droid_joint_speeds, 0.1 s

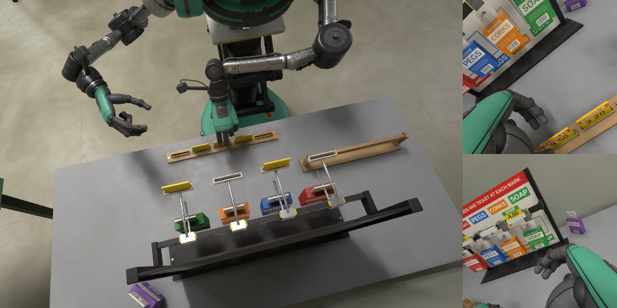R joints -18 43 53 117 105 -68 29, 415 -388 988, 23 87 -44, 96 -27 -3, 51, tips 15 14 124, 24 80 125, 7 79 125, -10 40 66, -22 40 59. L joints 87 -6 -94 90 40 -93 98, 431 -183 829, 0 0 -100, -100 -1 0, 34, tips 15 -22 124, 24 -71 126, 6 -72 125, -10 -40 66, -21 -39 59. Torso joints 198. Base. Camera 832 -211 1605, -38 5 -92, 21 98 -3

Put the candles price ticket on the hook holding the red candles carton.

[-0.01, -0.02, 0.01, 0.00, 0.00, -0.01, -0.02, 0.47, 0.000, 0.000, 0.000, 0.000, 0.000, 0.000, 0.000, 0.000, 0.000, 0.000, 0.000, 0.000, 0.000, 0.000, 0.000, -0.23, 0.01, -0.04, -0.11, -0.24, 0.10, -0.05, 0.75, 0.000, 0.000, 0.000, 0.000, 0.011, 0.000, 0.000, 0.000, 0.000, 0.000, 0.000, 0.000, 0.000, 0.000, 0.000, 0.003, 0.000, 0.000, 0.00]
